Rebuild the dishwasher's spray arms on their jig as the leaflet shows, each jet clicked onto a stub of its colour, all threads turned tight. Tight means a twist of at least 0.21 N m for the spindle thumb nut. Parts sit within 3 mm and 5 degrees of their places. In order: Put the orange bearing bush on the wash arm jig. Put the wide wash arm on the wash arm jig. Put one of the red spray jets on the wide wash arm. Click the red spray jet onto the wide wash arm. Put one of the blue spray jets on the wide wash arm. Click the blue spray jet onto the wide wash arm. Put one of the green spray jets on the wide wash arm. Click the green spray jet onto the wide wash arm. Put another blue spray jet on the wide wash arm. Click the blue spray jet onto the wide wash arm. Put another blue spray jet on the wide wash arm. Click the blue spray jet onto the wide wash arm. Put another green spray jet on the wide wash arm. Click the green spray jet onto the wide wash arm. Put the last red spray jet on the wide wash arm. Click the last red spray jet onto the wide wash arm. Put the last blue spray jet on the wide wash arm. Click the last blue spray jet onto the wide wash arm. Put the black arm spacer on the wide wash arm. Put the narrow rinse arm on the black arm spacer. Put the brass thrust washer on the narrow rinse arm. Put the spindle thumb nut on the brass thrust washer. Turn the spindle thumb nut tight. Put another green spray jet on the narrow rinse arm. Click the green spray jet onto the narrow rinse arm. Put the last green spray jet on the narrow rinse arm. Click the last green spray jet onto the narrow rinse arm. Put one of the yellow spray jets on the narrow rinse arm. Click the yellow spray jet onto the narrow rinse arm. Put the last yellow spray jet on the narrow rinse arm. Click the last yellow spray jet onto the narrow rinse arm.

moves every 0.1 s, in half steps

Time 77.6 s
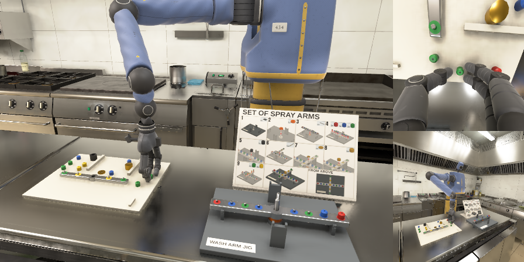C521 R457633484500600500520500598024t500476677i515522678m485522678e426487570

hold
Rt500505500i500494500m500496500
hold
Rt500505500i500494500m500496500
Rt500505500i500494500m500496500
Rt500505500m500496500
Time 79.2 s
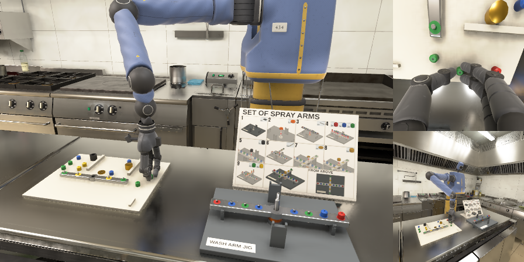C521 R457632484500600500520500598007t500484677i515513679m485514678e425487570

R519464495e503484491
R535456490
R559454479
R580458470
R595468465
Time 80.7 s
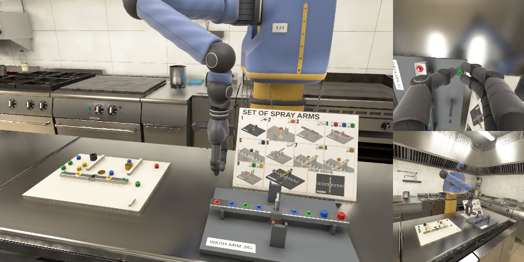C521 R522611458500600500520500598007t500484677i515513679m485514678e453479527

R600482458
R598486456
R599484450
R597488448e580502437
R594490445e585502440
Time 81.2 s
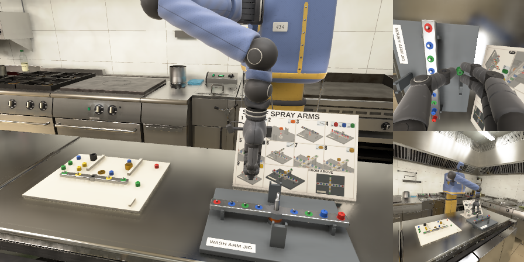C521 R548608445500600500520500598007t500484677i515513679m485514678e473479509

R591494441e585508442
R589498438e588514446
R586502432e590514448
R580516433e593526451
R569512433
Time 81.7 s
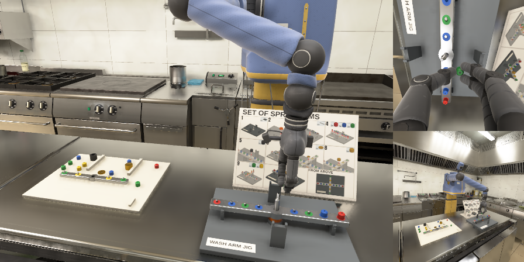C521 R571609427500600501520499598007t500484677i515513679m485514678e497481495

R559520445
R544514460
R530512474
R518512485
R511512492
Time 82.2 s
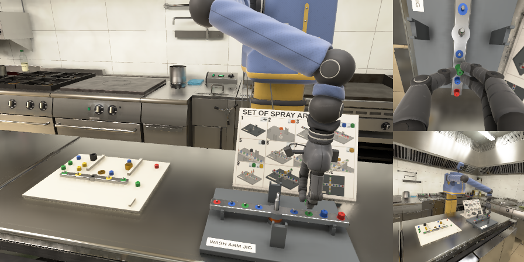C521 R582614417500600501520499598007t500484677i515513679m485514678e512486489

R508508497
R504502501
hold
hold
hold
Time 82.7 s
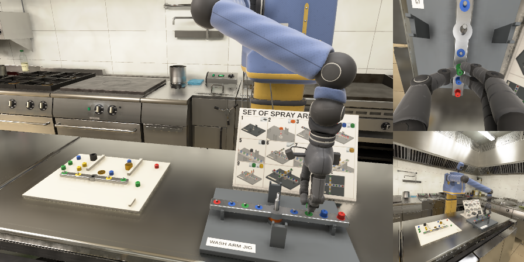C521 R582615416500600500520500598007t500484677i515513679m485514678e512487489

hold
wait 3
R505504503
R505512503
R505514503
R504512501
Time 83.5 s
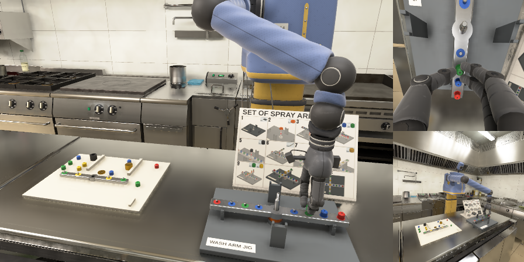C521 R583618416500600500520500598007t500484677i515513679m485514678e513489489

R502510502
R502510502
hold
R502500502
hold
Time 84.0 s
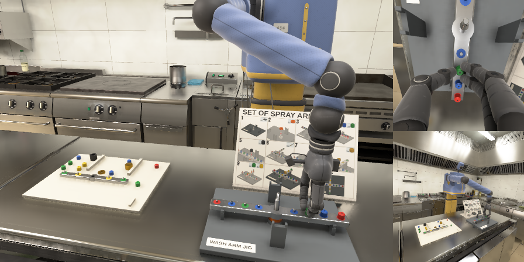C521 R583620416500600500520500598007t500484677i515513679m485514678e514490489

hold
Rt500501500i500498499
R502496502t500501500i500499500
R502494502t500499500i500502500m500502500
R503492504t500497500i500503500m500503500
R503484504t500496500i500504500m500505500
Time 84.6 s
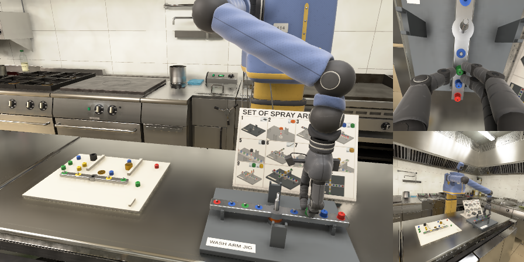C521 R583619416500600500520500598009t500483677i515515679m485515678e513490489

R501474504t500493499i500509499m500507500
R504472511i500507499
R505476519
R507486529t500499500i500501500
R508496535
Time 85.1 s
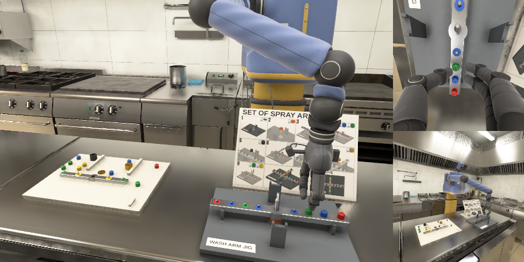C521 R583614419500600500520500598024t500476676i515523678m485522678e510487490

R506506525
R504512511
R503514504e510510496
R502514500e511506496
R502512500e510512496
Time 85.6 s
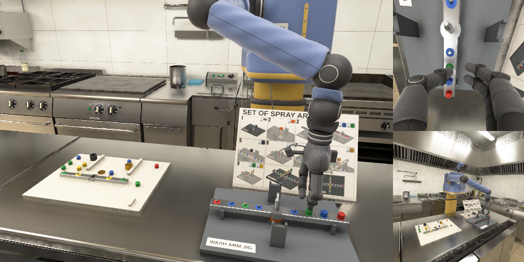C521 R584617423500600500520500598023t500477676i515523678m485522678e510488490

R502516502e510518496
R502516502t500498502
hold
Rt500496503
Rt500494503
Rt500493504
R503502506t500492504
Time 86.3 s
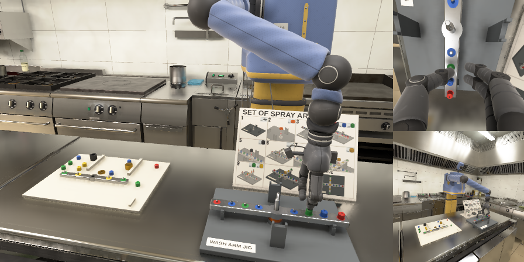C521 R584617422500600498520502598020t500480675i515523678m485522678e510488490

R501490506
R492478510t500492503
R479466518t500496501
R458462536500496500500t500502499
R438468552500490500500t500504498
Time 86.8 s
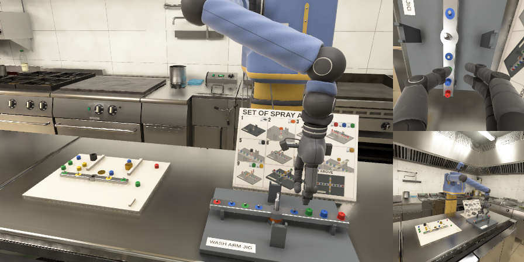C521 R579612426500600499519501598028t500472678i515523678m485522678e503484492

R421474561502484500500
R414482564502480500500t500502499e416474543
R411488562502478502500e415478547
R411490558502478502500e421484548
R409494559502478500500e418486555
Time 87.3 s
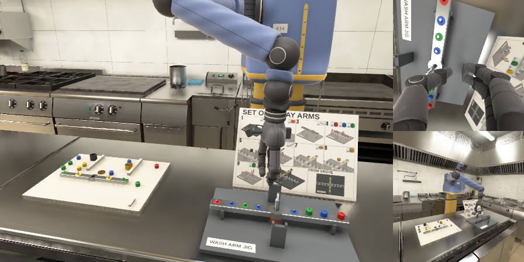C521 R556608442500600500501500600024t500476677i515523678m485522678e479478505

R406492555500478500500
R404500555500478500500
R403502550502478500500
R403502548502478502500
R402504546502478502500e436492564
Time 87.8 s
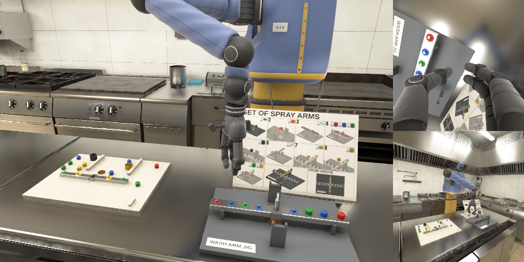C521 R532608454501600500482501598024t500476677i515523678m485522678e458474522

R402506544500476500500e440492565
R402506542500476500500
R399506540500478500500
R399510540500478502500
R399510536500478502500e456502563
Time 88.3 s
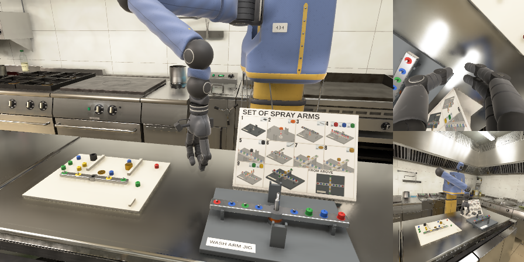C521 R501611466500600499460501592024t500476677i515523678m485522678e441473542

R398512534500478500500e460506562
R398514534500478500500e454530573
R398514534500478500500e458536572
R397514536500478502500e465520565
R398512534500478502500e468508562
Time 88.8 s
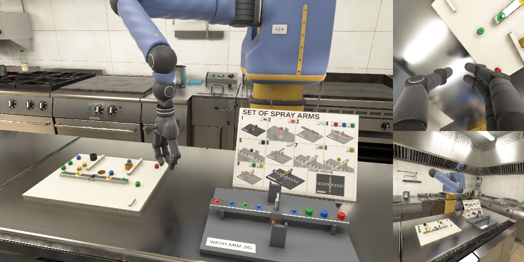C521 R473615475500600500441500581024t500476677i515523678m485522678e430477561

R398510532500478500500e475504553
R400514534500478500500e474524559
R398512534498478502500
R397516536500478502500
R398510532500478500500
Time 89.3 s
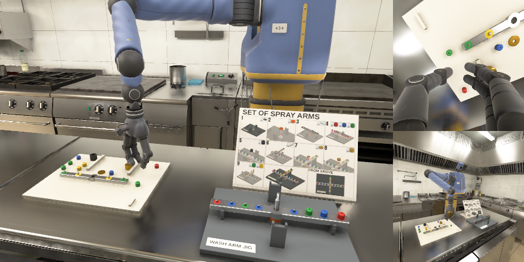C521 R448619483500600500427500569024t500476677i515523678m485522678e423480577

R402514533500478500500
R410514532498482502500
R420514528498488502500
R439514523
R460512513
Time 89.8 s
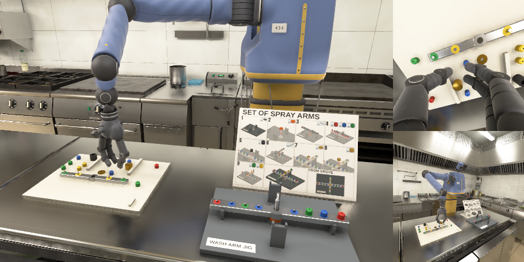C521 R421624491501600500417501556024t500476677i515523678m485522678e420483586

R479512508
R489510506500500502500
R497506505
hold
hold
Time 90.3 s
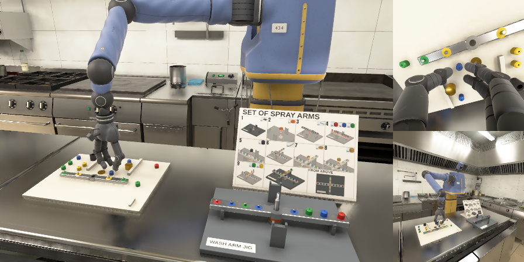C521 R417627492500600500417500556024t500476677i515523678m485522678e420484586

hold
hold
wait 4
R504504499
R503512495
R504516497
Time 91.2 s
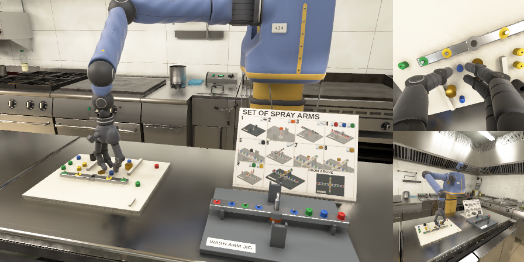C521 R418629492500600500417500556024t500476677i515523678m485522678e420485585

R502516500
R502514502
R502510502
R502504502
hold
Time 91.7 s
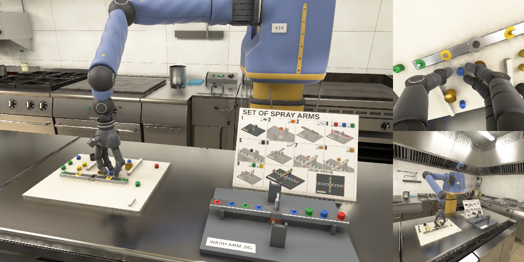C521 R418633491500600500417500556024t500476677i515523678m485522678e421486583

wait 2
Rt500505500i500495500m500496500
hold
Rt500505500i500495500m500496500
Rt500505500i500495500m500496500
Rt500505500i500495500m500496500
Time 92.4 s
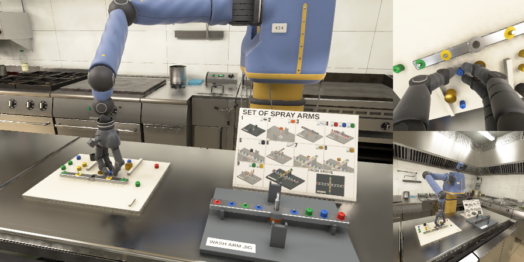C521 R418633491500600500417500556011t500483677i515516678m485517678e421486583

Rt500505500i500495500m500496500
Rt500501500i500499500m500499500
Rt500502499i500499499
hold
Rt500503499i500497499m500498499
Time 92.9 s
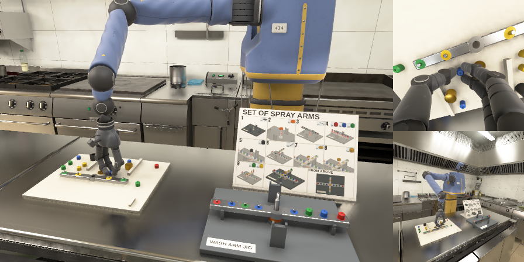C521 R418633491500600500417500556008t500485677i515514678m485516678e421486583

Rm500497499
hold
hold
R506488501
R512478498
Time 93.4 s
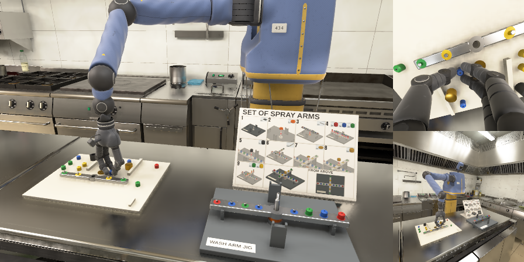C521 R418632491500600500417500556007t500485677i515514678m485515678e421486584

R525470492
R542466484e505488481
R566466472500508500500e511488470
R584468461500518500500e511494457
R594472457500522500500e516498451
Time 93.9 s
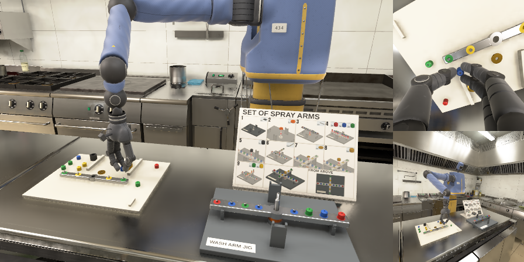C521 R434624484500600500422500563007t500485677i515514678m485515678e422483579

R596476457500522500500
R600478456500524500500
R600478456502524500500
R600476456500524498500
R600476454500524500500e529496434
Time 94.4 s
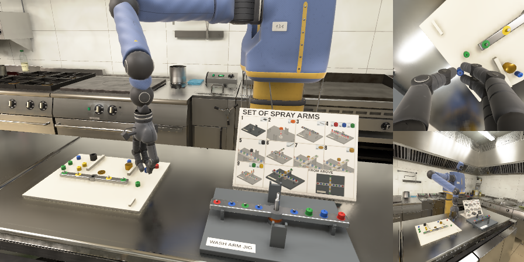C521 R460619472500600500438500579007t500485677i515514678m485515678e428483565

R600476456500524500500e535494431
R600474454500524500500e533496433
R598476456500524500500
R598478456500524500500
R600476456500524498500
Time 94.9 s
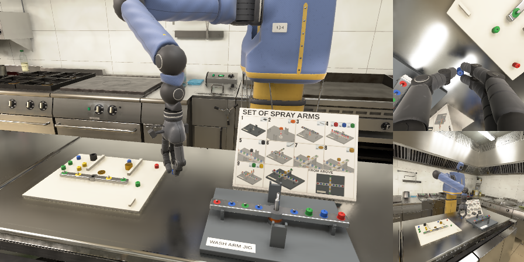C521 R486613459500600500458500591007t500485677i515514678m485515678e437482547

R600476456500524498500
R598478456500524500500
R598478454500524500500
R600476454500524500500e557498431
R600476456500524500500e561492430
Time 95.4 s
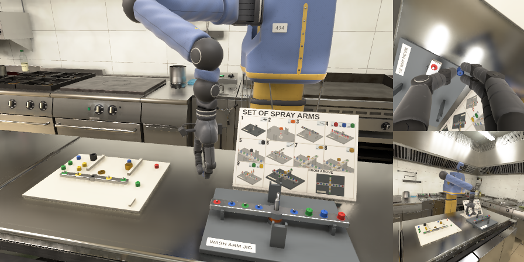C521 R509608448500600500477500597007t500485677i515514678m485515678e450482530

R600476456500524500500
R600476456498524500500
R598480458500524500500
R598476454500524500500
R598476456498524500500
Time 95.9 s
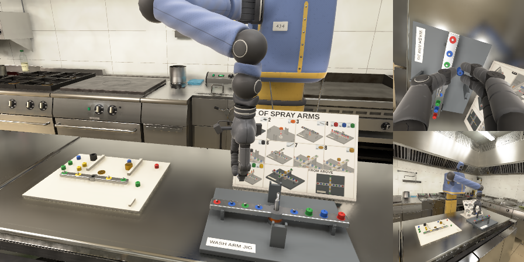C521 R538602434500600500502500600007t500485677i515514678m485515678e468482513

R600476456498522500500
R598476456498524500500
R600482456500522500500
R598498456500514500500
R592518459500506500500
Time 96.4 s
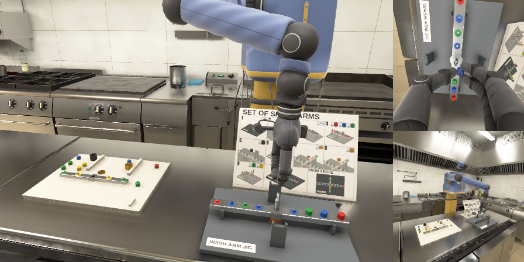C521 R562599423500600500519500598007t500485677i515514678m485515678e490484499

R570542469498502500500
R548556481
R523554492498500500500e550466475
R510540498
R502522500
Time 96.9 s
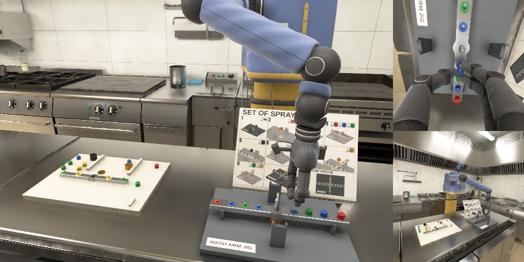C521 R573613418500600500520500598007t500485677i515514678m485515678e505484491

R503520504
R500508500
hold
hold
hold
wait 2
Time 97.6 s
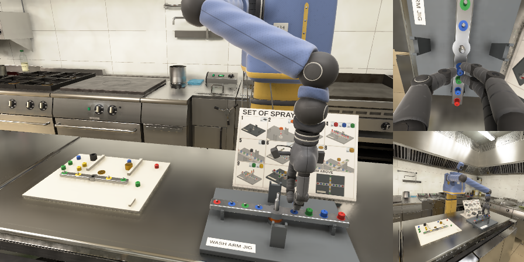C521 R573615418500600500520500598007t500485677i515514678m485515678e505485491

hold
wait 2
R500504502
R498512502
R500514502
R503512504
